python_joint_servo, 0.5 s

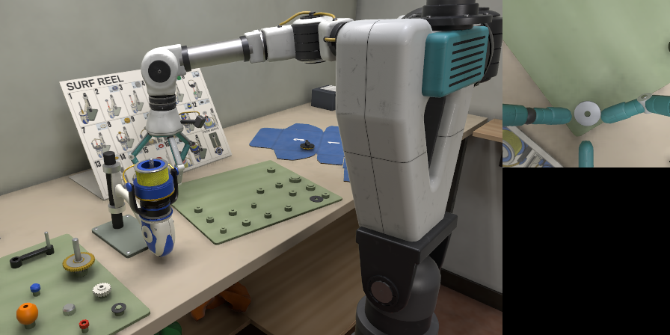R joints 91 22 -96 74 -91 82 127, 604 -23 14, 0 0 -100, -25 97 0, 34, tips 0 -23 167, 20 12 167, -20 11 167. Torso joints 300. Camera -204 550 486, 63 -67 -39, -73 -69 1
arm.servo_j([1.581, 0.386, -1.682, 1.285, -1.596, 1.425, 2.222])
arm.gripper.move(0.034)
arm.move_thumb(0.000, -0.023, 0.167)
arm.move_index(0.020, 0.012, 0.167)
arm.move_middle(-0.020, 0.011, 0.167)
torso.move(0.300)

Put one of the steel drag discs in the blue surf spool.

arm.servo_j([1.540, 0.373, -1.698, 1.264, -1.623, 1.386, 2.220])
arm.gripper.move(0.033)
arm.move_index(0.020, 0.011, 0.168)
arm.move_middle(-0.020, 0.011, 0.168)
